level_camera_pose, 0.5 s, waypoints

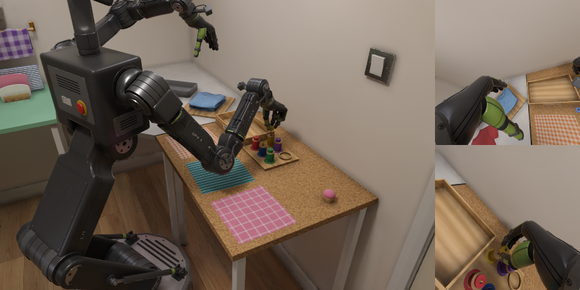R 207 634 1180, 2 100 1, 76 -2 65, 13, tips 16 31 125, 24 58 126, 6 60 125, -10 42 58, -21 41 52. L -49 365 1303, 0 100 0, -62 0 -78, 96, tips 15 12 123, 21 -106 124, 4 -106 125, -13 -107 122, -28 -104 102. Base. Camera 731, -1 52 85, 100 1 0
R552659545502600501576498565013t500500500i500500500m500500500r500500500l500500500 L488591576500600500438500422096t500500500i500500500m500500500r500500500l500500500 B500500500

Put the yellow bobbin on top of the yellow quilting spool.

R551660545502600499576499565000t499509498i499497499m500495498 L488591576500600500438500421096
